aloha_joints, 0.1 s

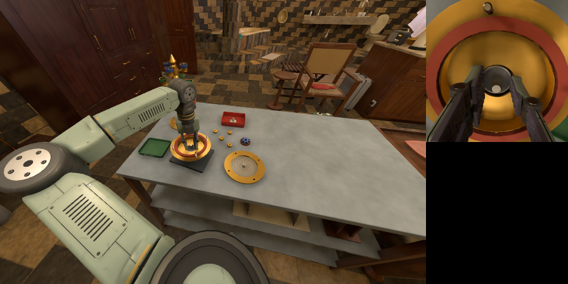R joints -64 102 82 108 76 94 -60, 687 69 80, 0 0 -100, -26 97 0, 30. Torso joints 592. Base. Head -3 44. Camera 238 -4 525, 72 -4 -69, -5 -100 0
[-1.120, 1.788, 1.425, 1.885, 1.318, 1.637, -1.052, 0.25, 0.592, 0.000, 0.000, 0.000, -0.055, 0.766]

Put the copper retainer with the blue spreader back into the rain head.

[-1.119, 1.805, 1.404, 1.874, 1.297, 1.654, -1.048, 0.25, 0.592, 0.000, 0.000, 0.000, -0.056, 0.765]
